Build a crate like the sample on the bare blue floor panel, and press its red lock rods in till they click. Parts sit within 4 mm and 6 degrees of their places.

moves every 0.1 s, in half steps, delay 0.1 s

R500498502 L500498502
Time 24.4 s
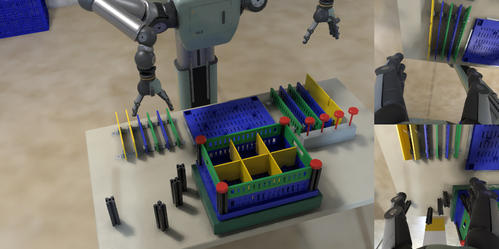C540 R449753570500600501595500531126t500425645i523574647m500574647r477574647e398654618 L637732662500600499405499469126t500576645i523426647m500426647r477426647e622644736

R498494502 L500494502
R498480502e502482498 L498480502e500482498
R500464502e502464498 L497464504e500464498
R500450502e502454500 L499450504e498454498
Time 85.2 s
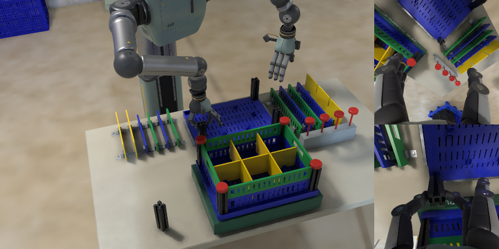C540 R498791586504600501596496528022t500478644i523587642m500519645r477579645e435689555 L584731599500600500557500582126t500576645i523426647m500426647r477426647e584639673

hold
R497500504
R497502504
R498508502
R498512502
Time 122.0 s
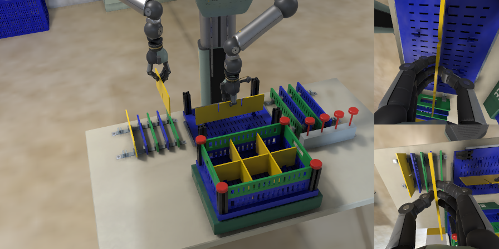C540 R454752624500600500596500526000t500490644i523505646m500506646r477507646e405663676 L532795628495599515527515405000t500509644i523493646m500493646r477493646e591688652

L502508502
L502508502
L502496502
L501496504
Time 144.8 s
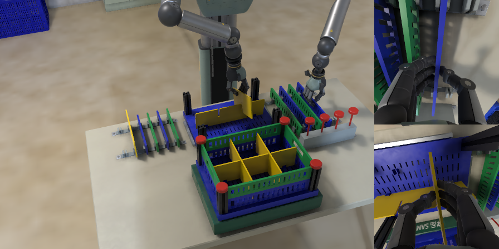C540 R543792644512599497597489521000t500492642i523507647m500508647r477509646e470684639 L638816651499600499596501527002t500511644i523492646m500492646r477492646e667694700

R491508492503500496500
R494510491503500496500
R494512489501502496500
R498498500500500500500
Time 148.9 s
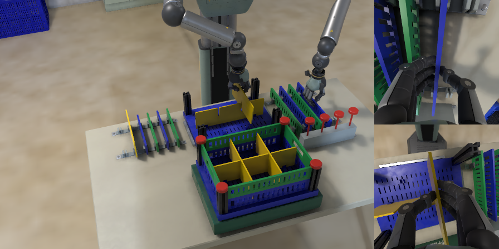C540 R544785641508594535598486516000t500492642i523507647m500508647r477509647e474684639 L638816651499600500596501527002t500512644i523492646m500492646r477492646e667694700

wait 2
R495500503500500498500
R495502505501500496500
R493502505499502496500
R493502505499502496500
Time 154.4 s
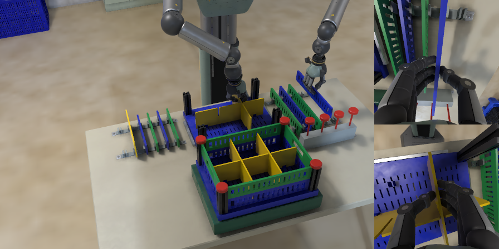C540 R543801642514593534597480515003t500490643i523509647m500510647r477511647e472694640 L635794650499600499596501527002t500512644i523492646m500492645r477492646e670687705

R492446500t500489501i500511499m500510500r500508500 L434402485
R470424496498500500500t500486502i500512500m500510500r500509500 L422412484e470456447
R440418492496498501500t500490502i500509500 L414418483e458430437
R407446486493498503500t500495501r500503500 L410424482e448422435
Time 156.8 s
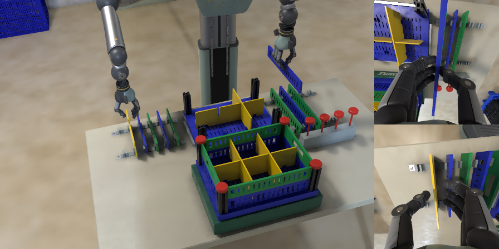C540 R412798618500600502596499527026t500477645i523521647m500521646r477521646e400686678 L592752641500600500596500527002t500512644i523492646m500492645r477492646e649655682

Re503504496
R504496503
hold
hold
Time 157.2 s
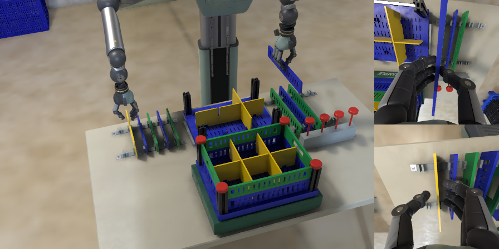C540 R411799618499600501596500528026t500477645i523521647m500521646r477521646e400686679 L593752640500600500596500527002t500512644i523492646m500492645r477492646e649654682

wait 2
R504496503 L503498505
R505496503 L505498505
R505496503
hold
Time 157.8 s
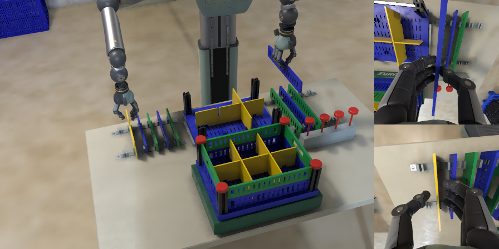C540 R412799617499600501596500528026t500477645i523521647m500521646r477521646e400686679 L593752641500600500596500527002t500512644i523492646m500492645r477492646e649654682

hold
R505512495t500501500i500499500m500499500
R506526491498502500500t500504500i500495500m500496500r500496500
R503530495t500505500m500495500
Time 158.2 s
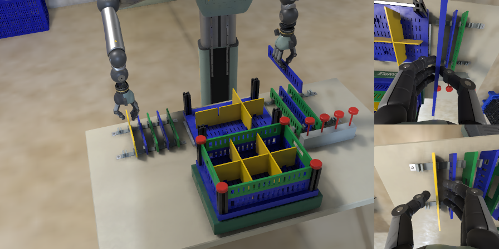C540 R412800617499600501596500528026t500478645i523521647m500521646r477521646e401686678 L593752641500600500596500527002t500512644i523492646m500492645r477492646e649654682

R502526498i500495500m500495500r500496500
R502516502t500505500i500495500m500495500r500496500
Rt500505500i500495500m500495500r500496500
Ri500495500m500495500r500496500
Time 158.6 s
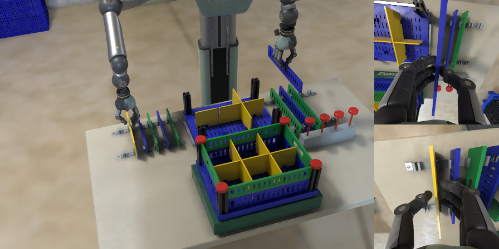C540 R412806616500600501596500527015t500482645i523516647m500516647r477516646e403689675 L593752641500600500596500527002t500512644i523492646m500492645r477492646e649654682

Rt500505500i500495500m500495500r500495500
Rt500505500i500495500m500495500r500495500
Ri500495500m500495500r500495500
Rt500505500i500494500m500495500r500495500
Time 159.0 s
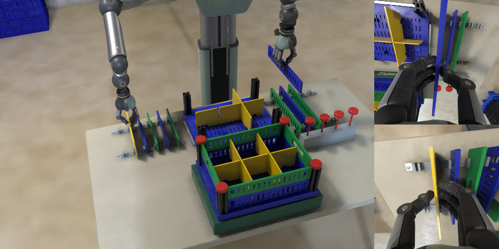C540 R412806616500600500596500527005t500488645i523510647m500510647r477511646e402689676 L593752641500600500596500527002t500512644i523492646m500492645r477492646e649654682

Rt500499500i500499500m500499500r500495500
Rt500501499i500498499m500499499r500499500
Rt500513494i500493497m500493497r500495498
Rt500524487i500487494m500488494r500490494
Rt500531481i500483492m500484492r500485492
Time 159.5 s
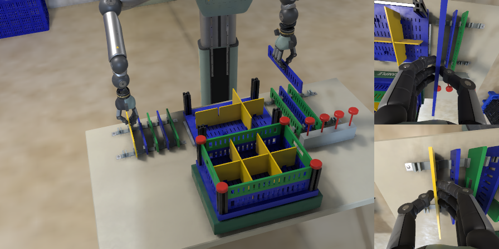C540 R412806616500600500596500527001t500489645i523507647m500507647r477507647e402689676 L593752641500600500596500527002t500512644i523492646m500492645r477492646e649654682

Rt500529482m500484492
hold
R502496502500500502500
hold
hold
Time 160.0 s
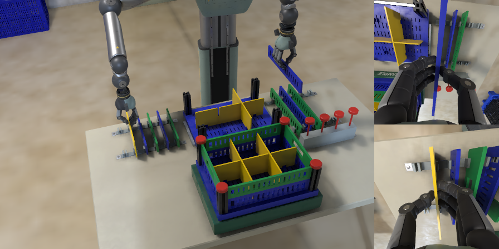C540 R412806616499600501596501527000t500490644i523507647m500507646r477507646e403689675 L593752641500600500596500527002t500512644i523492646m500492645r477492646e649654682

R502474502
R504446503500500500500
R513418505
R527398507
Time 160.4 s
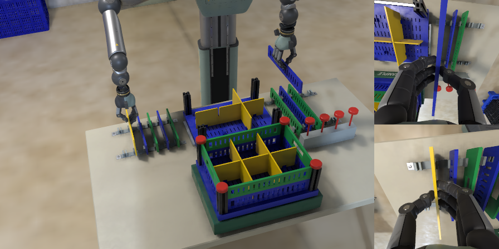C540 R413801616499600501596501527000t500490644i523507647m500507646r477507646e401687677 L593752641500600500596500527002t500512644i523492646m500492645r477492646e649654682

R553392512500500498500e493462515
R578402517
R602422520500500498500
R618442523501500496500
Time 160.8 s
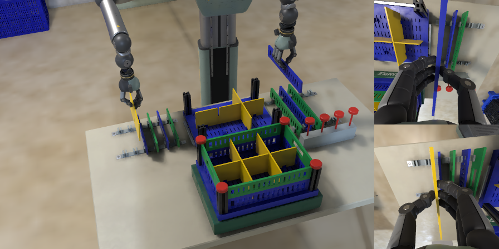C540 R423779618500600501596500526000t500491644i523507647m500507646r477507646e398680682 L593752641500600500596500527002t500512644i523492646m500492645r477492646e649653682

R626458523503500496500
R630468524503500496500e536476450
R631472526501498494500e543462449
R627470527e547468448
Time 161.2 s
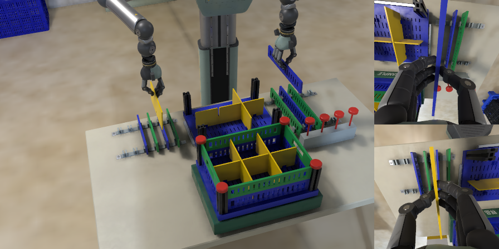C540 R450770623502600501596498526000t500491644i523507647m500507646r477507646e403676675 L593752641500600500596500527002t500512644i523492646m500492645r477492646e649654682

R627468527501500496500e554476443
R629470528503500495500e563470441
R628470525501500494500e572462443
R628470525501500494500e580464445
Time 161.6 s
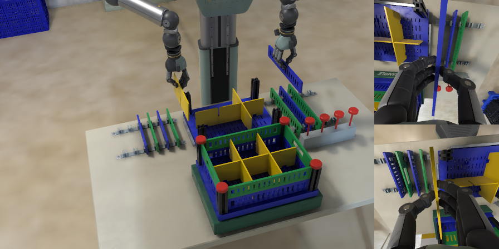C540 R481763629506600502596494527000t500491644i523507647m500507646r477507646e418666661 L593752641500600500596500527002t500512644i523492646m500492645r477492646e649654682

R628474525t500527483i500483491r500485492
R623484526501500496500
R602518522501500496500
R574550517501500496500
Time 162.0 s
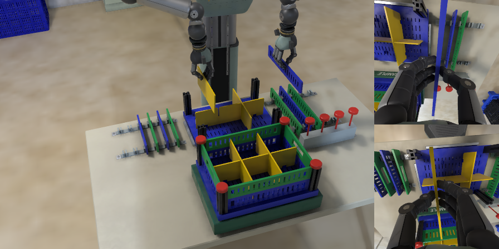C540 R508759634508600503596492527000t500491644i523506647m500507646r477508646e437664649 L593752641500600500596500527002t500512644i523492646m500492645r477492646e649654682

R539558510
R512548502e519526487
R498526502
R497508504
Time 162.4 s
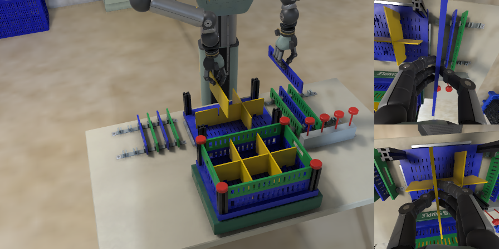C540 R516771635509600503596491527000t500491644i523506646m500507646r477508646e443670646 L593752641500600500596500527002t500512644i523492646m500492645r477492646e649654682

hold
hold
hold
hold
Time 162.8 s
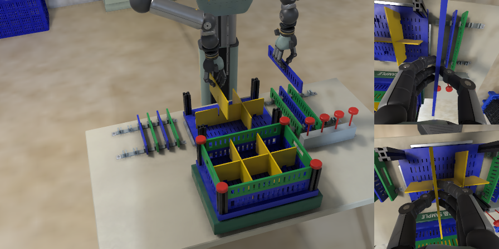C540 R516771635509600503596490527000t500491644i523506647m500507646r477508646e442670646 L593752641500600500596500527002t500512644i523492646m500492645r477492646e649654682

R498498502
R496498501
hold
hold
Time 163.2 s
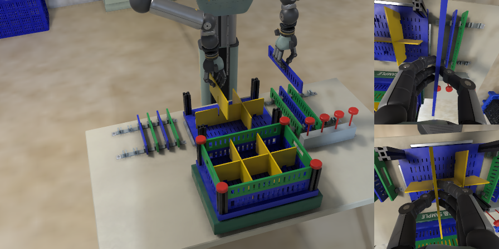C540 R516771635509600503596490527000t500491644i523506647m500507646r477508646e442670646 L593752641500600500596500527002t500512644i523492646m500492645r477492646e649654682

hold
R500500502
R498504500500502498500
R498506498500504498500t500526484r500484491
R499508496
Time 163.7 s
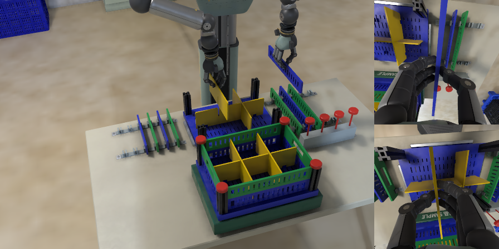C540 R516772635510599503596490526000t500491644i523506647m500507646r477508646e442671646 L593752641500600500596500527002t500512644i523492646m500492645r477492646e649654682

R500508498500502500500
R500508500
R500508502
R500508502
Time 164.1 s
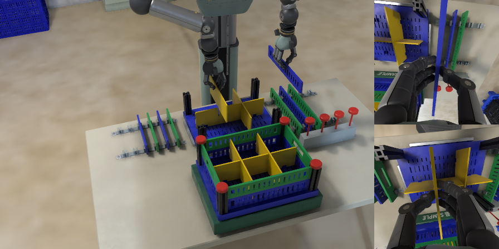C540 R516774633510599504596490524000t500491644i523506647m500507646r477508646e442673645 L593752641500600500596500527002t500512644i523492646m500492645r477492646e649654682

R499508504
R499510504
R498508502
hold
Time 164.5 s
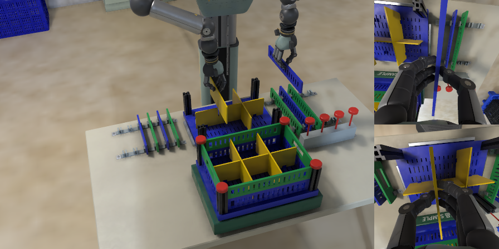C540 R516777634510599504596490525000t500491644i523506647m500507646r477508646e443674645 L593752641500600500596500527002t500512644i523492646m500492645r477492646e649654682

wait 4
R499498504
hold
hold
R499496504500500500500
hold
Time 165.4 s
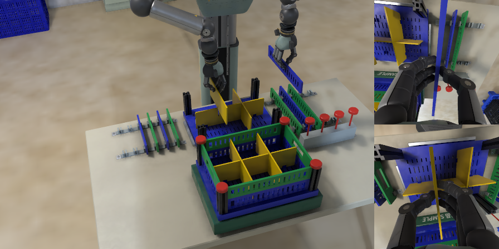C540 R516777634510599504596490525000t500491644i523506647m500507646r477508646e442674645 L593752641500600500596500527002t500512644i523492646m500492645r477492646e649654682

R500500502
R500514502
R500528502
R498536502
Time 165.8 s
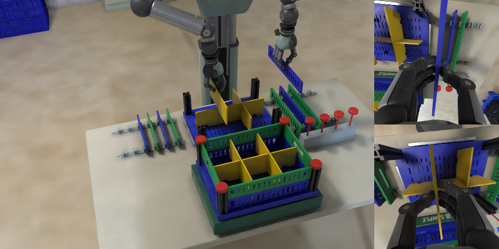C540 R516779634510599504596490525000t500491644i523506647m500507646r477508646e443676645 L593752641500600500596500527002t500512644i523492646m500492645r477492646e649654682

R500538500500500500500
R500538500
R500538502e511518494
R499536504
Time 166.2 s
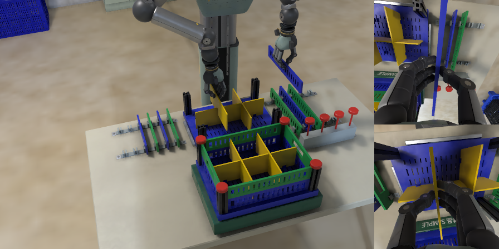C540 R516788634509599504596490525000t500491644i523506647m500507646r477508646e445681644 L593752641500600500596500527002t500512644i523492646m500492645r477492646e649653682

R498530502
R498518502500500500500
hold
hold
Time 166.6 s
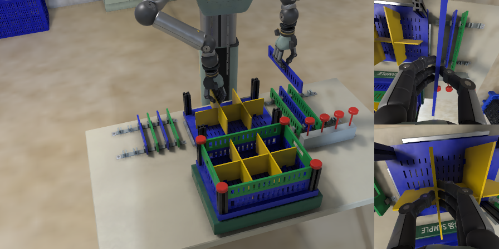C540 R516794634509599505596490525000t500491644i523506647m500507646r477508646e446684643 L593752641500600500596500527002t500512644i523492646m500492645r477492646e649653682

hold
R500498502
R500502502502500502500
R500506502
R500508502
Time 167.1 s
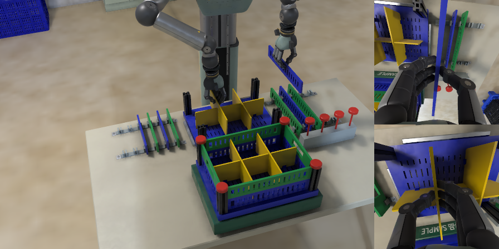C540 R516795634508600505596491525000t500491644i523506647m500507646r477508646e447684643 L593752641500600500596500527002t500512644i523492646m500492645r477492646e649653682

R500508502
R499508504
R499508504
R500508502
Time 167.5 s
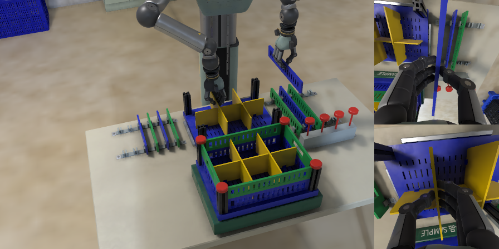C540 R516797634508600505596491525000t500491644i523506647m500507646r477508646e448686643 L593752641500600500596500527002t500512644i523492646m500492645r477492646e649653682

R500508502
R498508502
R498506502
R500506502
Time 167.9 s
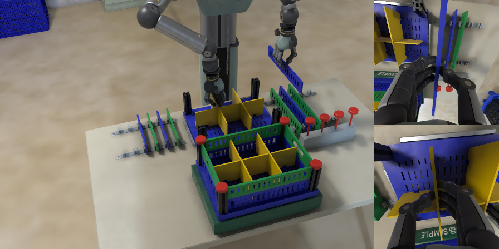C540 R516799634508600505596491525000t500491644i523507647m500507646r477508646e448687643 L593752641500600500596500527002t500512644i523492646m500492645r477492646e649653682

R500506502
hold
hold
Rt500520489i500486493m500487494r500488494 L485502491500510500500
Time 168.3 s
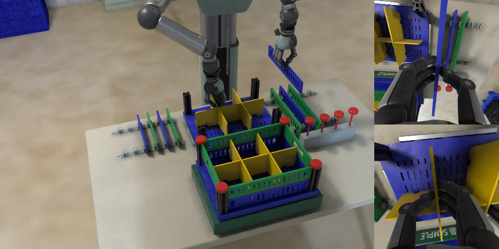C540 R516800634508600505596491525000t500491644i523507647m500507646r477507645e448688643 L593752641500600500596500527002t500512644i523492646m500492645r477492646e649653682

R497498504t500507497i500495498m500496498r500496498 L471508480502522500500
R498496502t500499500i500501500m500501500r500501500 L454512466502536500500
L441516456502548500500
R500494502i500501500 L434518450502554500500
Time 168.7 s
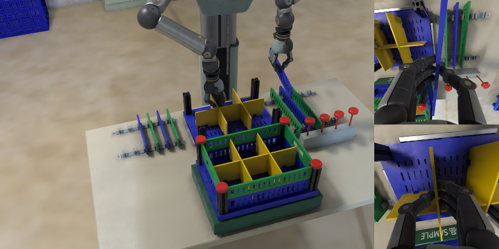C540 R516800634508600505596491525002t500489644i523508647m500509647r477509646e448688643 L586754635499600501600501506002t500512644i523492646m500492645r477492646e643654676

R500490502t500500499m500501500r500501500 L433520448502556500500e421504448
R498470502t500498500i500503500m500503500r500503500 L435520448504556503500e418504453
R489448502t500493500i500508500m500508500r500507500 L433518448502556502500e415508457
R453444499t500488500i500511499m500511499r500510500 L433518448501556504500e414514461
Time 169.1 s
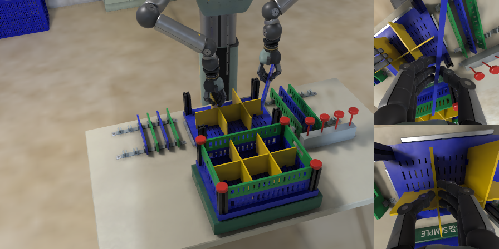C540 R515794633508600505596491525007t500487644i523511647m500512647r477512646e446684643 L570760621499600504591502460002t500512644i523492646m500492645r477492646e622655663

R414452491500500502500t500490501m500509500 L432520450501556504500e413514466
R386480488499500504500t500494501i500506500 L433520448501556504500
R374506487499498504500t500498500e418490543 L433520448501556504500
R372518487499498504500e424498546 L433520446501556504500
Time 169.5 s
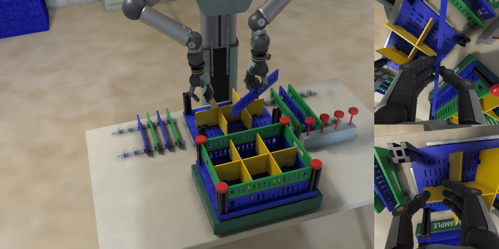C540 R492789631507600505596492525025t500478645i523520647m500520647r477520646e428679651 L555765610498600506566506425002t500512644i523492646m500492645r477492646e602658657

R372518485497500504500e427500551 L435520446499556504500
R374518485497500505500e432516554 L444526454499550504500e407552488
R374516485e438522555 L454528462499542504500e422566491
R374516487499498506500e447514551 L472534478499528504500e444564495
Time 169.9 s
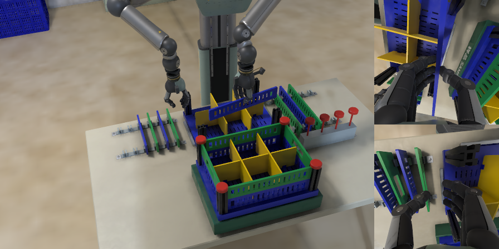C540 R464793627504600503597495526025t500478645i523520647m500520647r477520646e412681664 L542771599497600507534508406002t500512644i523492646m500492645r477492646e583668654

R376518488497498505500e453516550 L488532489500514502500e464552497
R376518488497500505500e460522545 L498520498
R378520488e470516537 L502504502498502500500
R394532489497498504500e486512518
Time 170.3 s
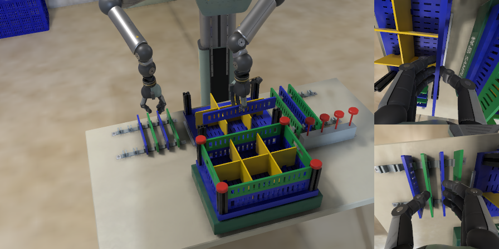C540 R436798624501600503596498526025t500478645i523521647m500520647r477520646e403684675 L540776597497600507527508404002t500512644i523492646m500492645r477492646e579675654

R414546489497498504500
R450550494
R480544500
R496522501
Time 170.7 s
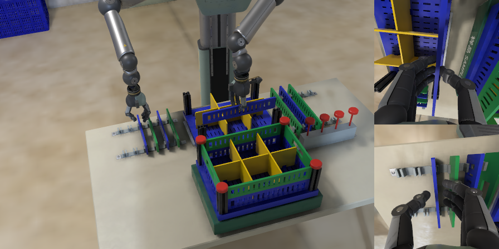C540 R423807622500600502596499527025t500478645i523521647m500520647r477520646e403687676 L540776597497600507527508404002t500512644i523492646m500492645r477492646e579674654

R502504502
hold
hold
hold
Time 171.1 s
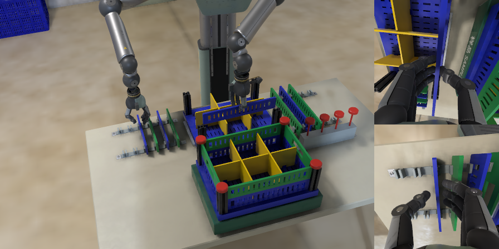C540 R423809622500600502596499527025t500478645i523521647m500520647r477520646e403688675 L540776597497600507527508404002t500512644i523492646m500492645r477492646e579674654

R502498500500500502500
hold
L503502505498500500500
L503504505496500499500
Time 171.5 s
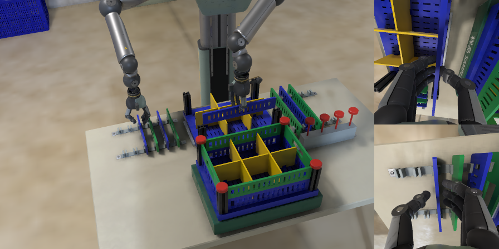C540 R423809622499600502596500527025t500478645i523521647m500520647r477520646e403688675 L540776597497600507527507404002t500512644i523492646m500492645r477492646e579674654

L501502504494500499500
L502502502
L504504503496502501500
L504506503
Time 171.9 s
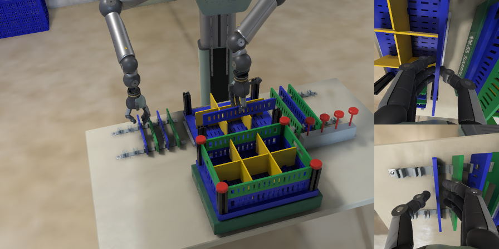C540 R423809622499600502596500527025t500478645i523521647m500520647r477520646e403688675 L540778597498600504527504404002t500512644i523492646m500492645r477492646e580674653

L504506503498500500500
L501508504
L501508504e492518498
L501508504e492522500
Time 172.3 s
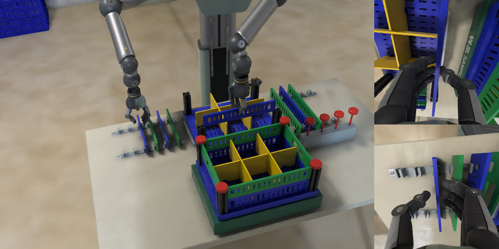C540 R423809622499600502596500527025t500478645i523521647m500520647r477520646e403689675 L540780597498600503527503404002t500512644i523492646m500492645r477492646e581676653

L504508503e492522498
L502504502e490516500
Le492514498
hold
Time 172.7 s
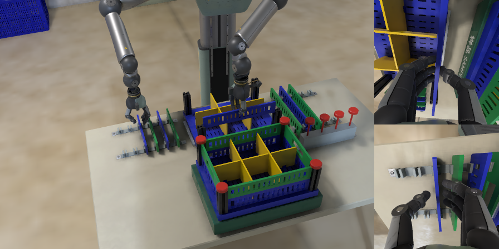C540 R423809622499600502596500527025t500478645i523521647m500520647r477520646e403689675 L540782597498600503527503404002t500512644i523492646m500492645r477492646e581679653

hold
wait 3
L503496505
L503496507
hold
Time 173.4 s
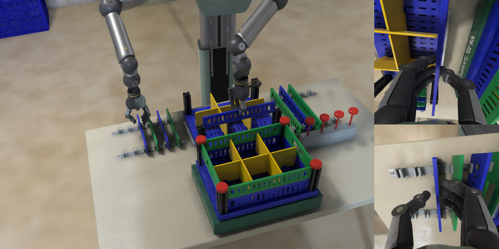C540 R423809622499600502596500527025t500478645i523521647m500520647r477520646e403689675 L540781597498600503527503404002t500512644i523492646m500492645r477492646e581679653

hold
hold
R504510503t500503501i500496500m500496500r500498501 L501516504
R506522501498500500500t500504501i500495500m500495500r500496501 L501536504
R506528501t500505500i500494500m500495500r500496500 L500548502500502500500
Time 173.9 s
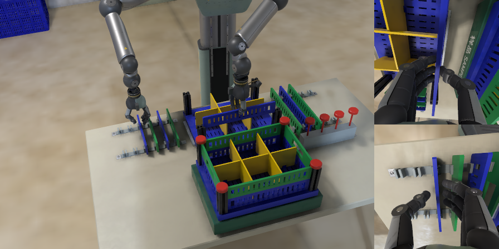C540 R424811622499600501596500527023t500479645i523519647m500519647r477520647e404690674 L540784597498600503527503404002t500512644i523492646m500492645r477492646e580682653

R504524501t500506500i500494500m500495500r500494500 L500548502
R502514502t500506500i500494500m500495500r500494500 L501548504
Rt500506500i500494500m500495500r500495500 L501548504
Rt500506500i500494500m500495500r500494500 L499550504
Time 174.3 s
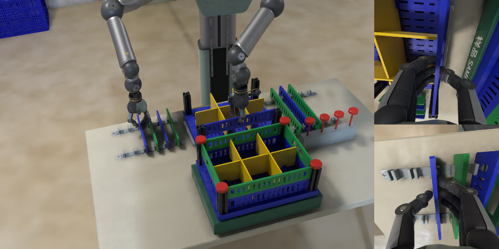C540 R424816621500600501596500527012t500484645i523513647m500514647r477514647e405692673 L540794597498600503526503404002t500512644i523492646m500492645r477492646e577688654

Rt500506500i500494500m500495500r500494500 L499548504
Rt500501500i500499500m500495500r500494500 L497544504
Rt500503499i500497499m500499500r500499500 L497536504498500502500
Rt500514493i500492496m500494497r500494497 L497528504
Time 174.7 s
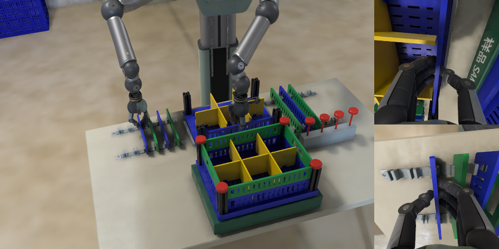C540 R424816622500600501596500527005t500486646i523509648m500509647r477509648e405692673 L540806597498600503526503404002t500512644i523492646m500492645r477492646e572699656

Rt500526486i500486494m500489494r500489494 L497520504e475532511
Rt500532480i500482491m500484492r500484492
Rt500530481
Rr500484492
